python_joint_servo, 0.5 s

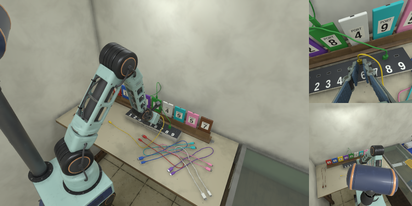R joints 8 31 15 133 0 -22 -11, 552 77 81, 63 15 -76, 22 -98 -1, 15. Torso joints 346. Base. Camera -60 -457 865, 57 53 -62, 70 -72 3
arm.servo_j([0.135, 0.534, 0.258, 2.315, 0.005, -0.392, -0.184])
arm.gripper.move(0.015)
torso.move(0.346)
base.move(0.000, 0.000, 0.000)

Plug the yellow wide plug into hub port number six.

arm.servo_j([0.127, 0.571, 0.249, 2.311, 0.006, -0.424, -0.191])
arm.gripper.move(0.000)
